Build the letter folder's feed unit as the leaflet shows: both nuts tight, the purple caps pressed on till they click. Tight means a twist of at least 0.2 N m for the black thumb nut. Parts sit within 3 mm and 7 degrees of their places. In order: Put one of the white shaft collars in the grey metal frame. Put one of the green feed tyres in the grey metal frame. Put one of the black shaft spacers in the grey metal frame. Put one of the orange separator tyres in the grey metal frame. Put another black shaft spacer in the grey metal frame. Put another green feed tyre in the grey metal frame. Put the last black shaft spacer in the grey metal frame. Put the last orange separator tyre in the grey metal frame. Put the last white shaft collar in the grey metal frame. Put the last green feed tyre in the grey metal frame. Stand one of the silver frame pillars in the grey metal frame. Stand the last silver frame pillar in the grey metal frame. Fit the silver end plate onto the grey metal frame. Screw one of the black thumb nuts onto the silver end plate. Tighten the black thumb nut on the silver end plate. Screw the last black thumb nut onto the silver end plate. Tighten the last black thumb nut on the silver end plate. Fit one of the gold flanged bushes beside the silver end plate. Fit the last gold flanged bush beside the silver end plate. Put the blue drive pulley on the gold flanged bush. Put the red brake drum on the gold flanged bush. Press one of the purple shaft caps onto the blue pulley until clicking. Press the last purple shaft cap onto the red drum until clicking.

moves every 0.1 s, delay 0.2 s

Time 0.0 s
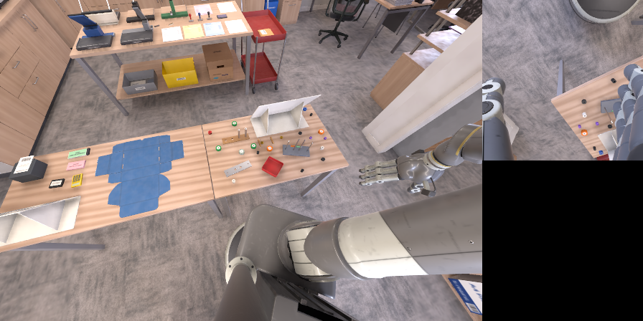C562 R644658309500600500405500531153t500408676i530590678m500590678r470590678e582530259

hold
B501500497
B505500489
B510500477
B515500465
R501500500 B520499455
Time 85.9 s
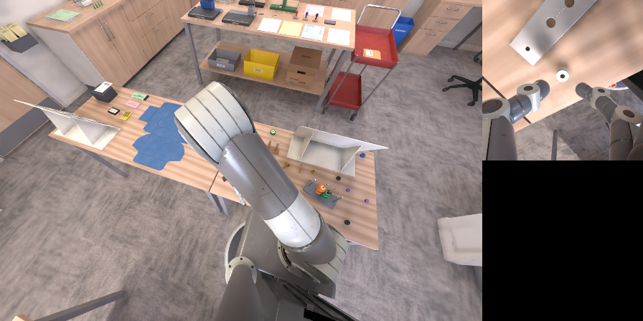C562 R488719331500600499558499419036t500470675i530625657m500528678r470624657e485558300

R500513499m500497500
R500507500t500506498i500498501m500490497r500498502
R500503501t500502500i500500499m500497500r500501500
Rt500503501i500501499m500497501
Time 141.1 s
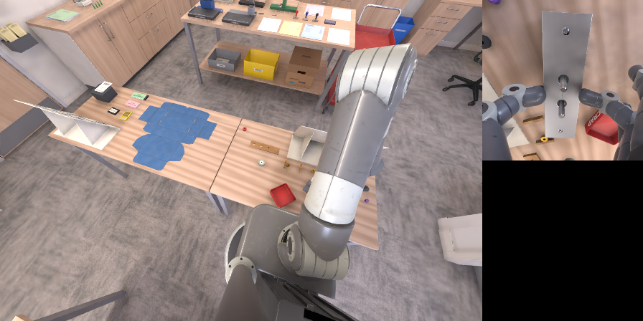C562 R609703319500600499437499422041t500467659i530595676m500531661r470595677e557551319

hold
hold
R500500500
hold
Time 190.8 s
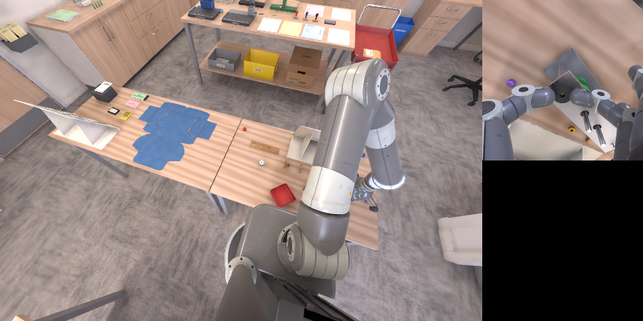C562 R624704308500600501405500469020t500477657i530595676m500520659r470594676e561562327

R501500499500451500500i500502499r500502499
R501500499500451500500t500498500
R500500500500452500500t500499500i500508496r500508496
R500499500500452500500i500516491r500515492
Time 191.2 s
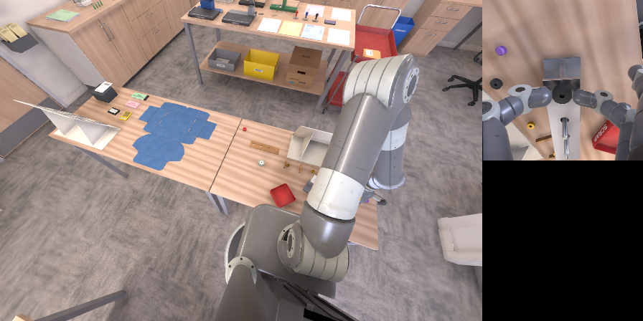C562 R624704307499600500443500418026t500474657i530595676m500523659r470595676e568555319

R501499500500452500500i500517490m500501501r500522487
R501500500500452500500t500500501i500516489r500518488
R501500500500456500500i500513490r500513490
R500499500500473500500i500510492r500507494
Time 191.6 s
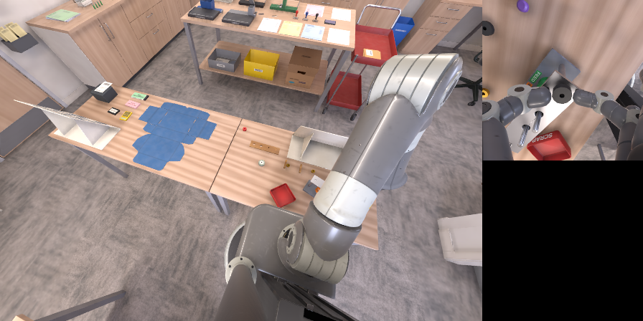C562 R625704308500600499515500401027t500474657i530612667m500524660r470614665e574550312

Rr500505496
R500500500
Rt500504500i500502499m500496500
R500500500500500500500t500505500m500495500
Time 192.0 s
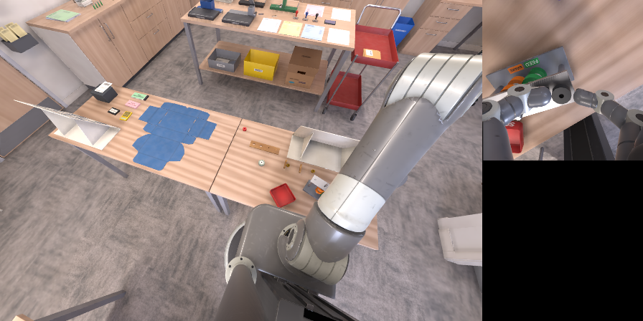C562 R625704308500600499547499412027t500473658i530623658m500524660r470624657e576549309

R500500500t500505500m500495500
Rt500502499i500499501m500496498
Rt500506496i500496504m500488493r500494505
Rt500512493i500493506m500480488r500493506
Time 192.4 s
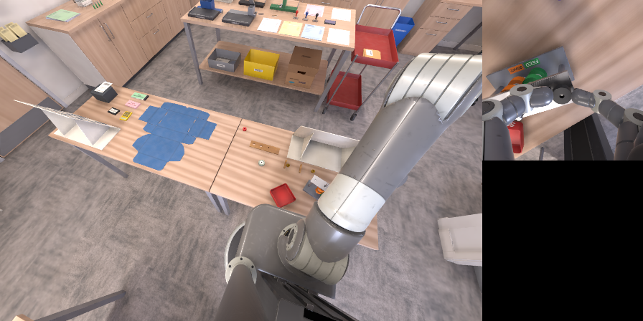C562 R625704308500600499547499412022t500476659i530625657m500521661r470625657e576549309

Rt500514492i500492507m500477487r500492506
Rt500515492i500491507m500477487r500492506
Rt500515491i500493505m500477486r500492506
Rt500517491i500494504m500475486r500492505
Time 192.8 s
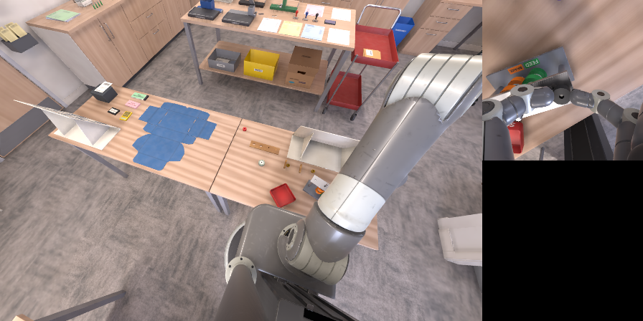C562 R625704308500600499547499412019t500477658i530615665m500519659r470616664e576549309

Ri500495504r500492505
R500500499500504500500t500516491i500494504m500476486r500492505
R499500499500522500500m500476487r500492505
R499500499500538500500t500515492i500498501m500478488r500492504
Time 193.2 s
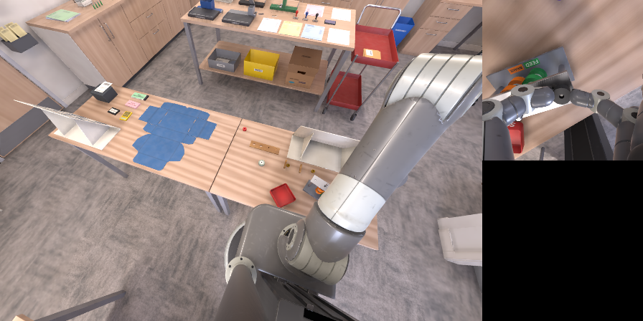C562 R625704308500600499546500411018t500477658i530609670m500519659r470607670e576549309

R500500500500528500500t500514493i500499500m500480489r500493504
R499501500500510500500t500512493i500499500m500481489r500494503
Rt500511494i500497502m500482490
Ri500495502
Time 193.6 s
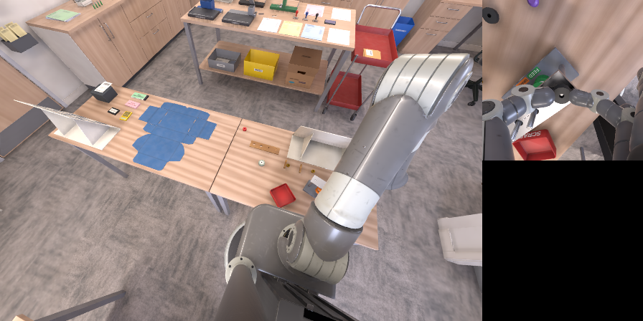C562 R625704308500600500509500400017t500478657i530604672m500518660r470597675e573551313

R499501500500504500500i500496502m500483491
R499501500500523500500t500510495
R499501500500539500500i500496501e490509513
R499501500500529500500i500497501m500484491
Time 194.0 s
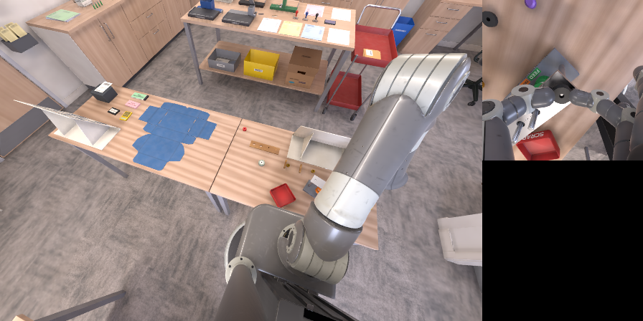C562 R625704308500600500502500400017t500478657i530600674m500518660r470595676e571552315

R499502500500511500500i500496501
Ri500498501
hold
R498502500500504501500
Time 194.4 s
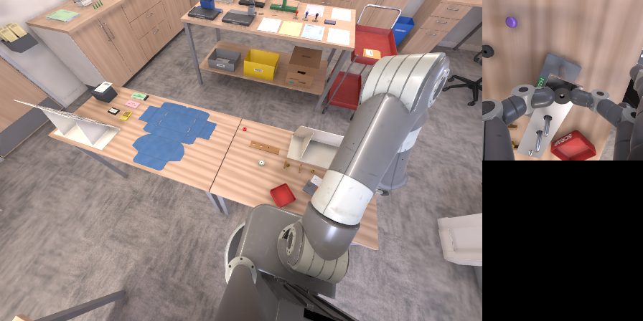C562 R625703308500600500469500405018t500478657i530595676m500519660r470595676e569553317

R498502500500518501500
R498502501500531500500
R496502501500523500500m500481489
Rt500511495
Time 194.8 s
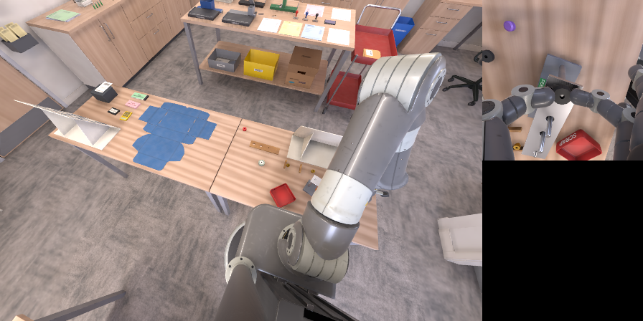C562 R625703307500600500447500415018t500478657i530595676m500519660r470595676e567555320

R496502503500502501500
Rt500510495
Rm500482490
R499500501500500500500
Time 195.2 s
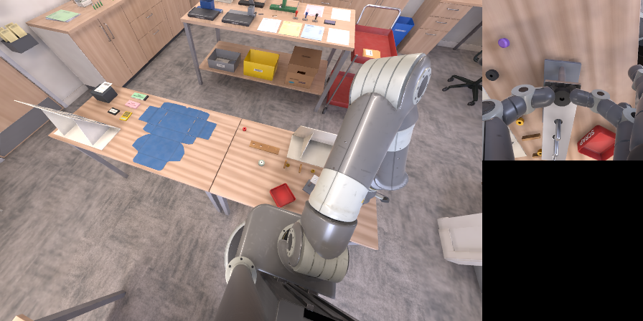C562 R625703307500600500441500419018t500478658i530595676m500519660r470595676e567556320

hold
R499500501
hold
R500500500
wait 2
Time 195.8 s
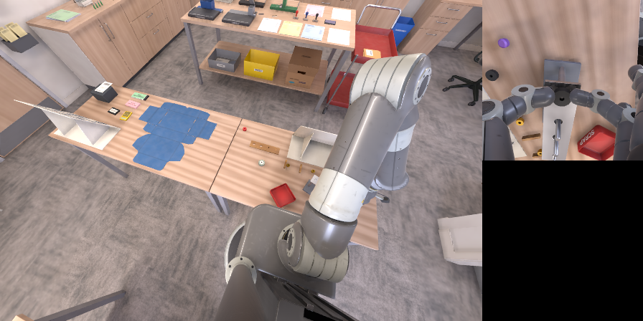C562 R625703307500600500441500419018t500478658i530595676m500519660r470595676e567556320

hold
Rt500509495m500483490
R498501502500498500500t500504498m500492496
R496502503500497500500t500499500m500500501
R496502503t500498500m500502500
Rt500497500m500503500
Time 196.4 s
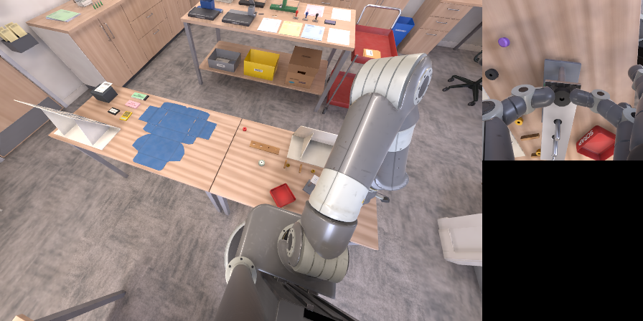C562 R625703307500600500443500418018t500478658i530595676m500519660r470595676e567555320

Rt500496500m500504500
R499501501t500494501i500510495m500506500r500510495
Rt500495500i500517491r500517491
Rt500498500i500517490m500503499r500522486
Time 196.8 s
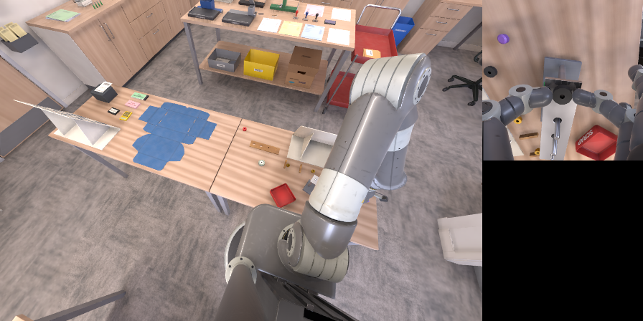C562 R624704308500600500444500417029t500473658i530600674m500525661r470600674e567555320

Ri500516489m500500499
R500494500i500514490r500512491
R501483500500499500500i500510492r500508494
R509477508498490499500t500498500i500506495m500502500
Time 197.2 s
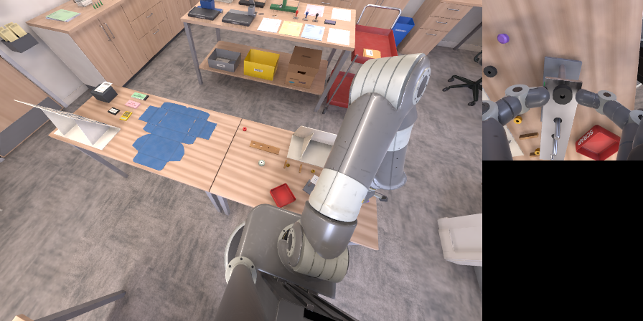C562 R624703307500600500444500417032t500471657i530619662m500526660r470619662e566555320

R523478521496476496500r500502498
R531491534495466494500
R530513540495463493500
R525532540497464492500r500503497
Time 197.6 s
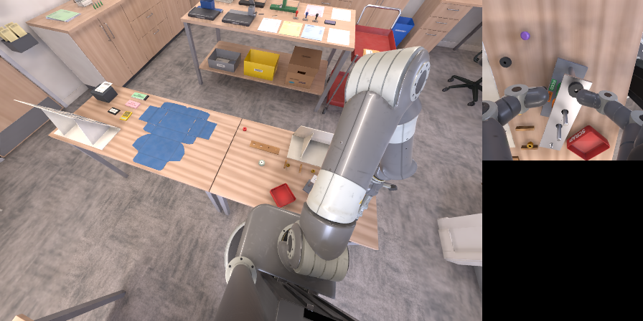C562 R635696318507600496480497402035t500470657i530625657m500528660r470622659e562553320

R519542540499467492500
R512544538500470492500
R507542536501472492500r500504496
R504534529502477494500
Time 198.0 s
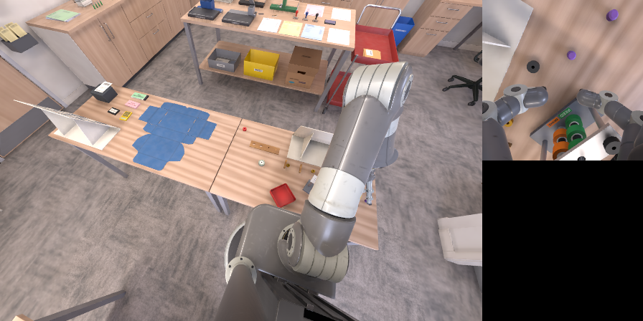C562 R642712334518598499523494403036t500470657i530625657m500528660r470622659e570565326

R502524520502484496500
R500513512502491497500
R499505505
hold
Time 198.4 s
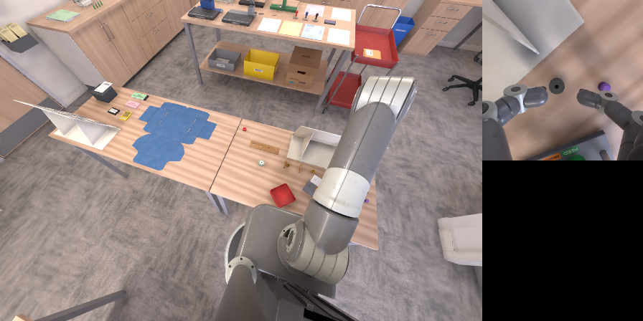C562 R643723344524597506548493413036t500469657i530625657m500528660r470622659e579570326

hold
R500510499500500500500
R499519499
R500520500
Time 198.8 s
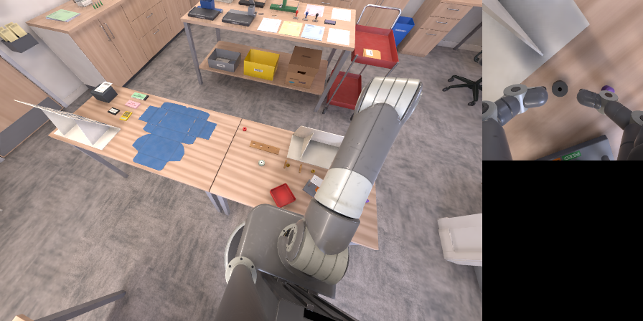C562 R643726344524597506548493413036t500469657i530625657m500528660r470622659e581571326

R500514501t500504500m500496500r500503498
R499509499t500505500m500495500
R500505500
Rt500503500m500495500
